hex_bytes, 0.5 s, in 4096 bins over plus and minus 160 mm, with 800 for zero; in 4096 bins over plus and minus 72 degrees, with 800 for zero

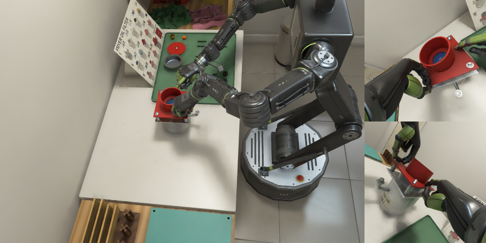R -115 1213 1028, -46 81 -36, -65 -58 -49, 0, tips 33 78 94, 28 110 121, 6 40 64, -10 38 58, -22 38 55. L -99 1162 854, 0 100 -1, 100 0 3, 24, tips 17 -28 124, 23 -67 125, 6 -67 125, -10 -40 64, -21 -40 58. Base. Camera 2087, -8 82 57, 100 9 0

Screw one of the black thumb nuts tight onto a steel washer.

7FA7FE801800800800FFF8008008007FE7F27FF8008008008008008008008008008017FD8027FB7F875DBAD8008008008008008007FF813800800800800800800800800800800
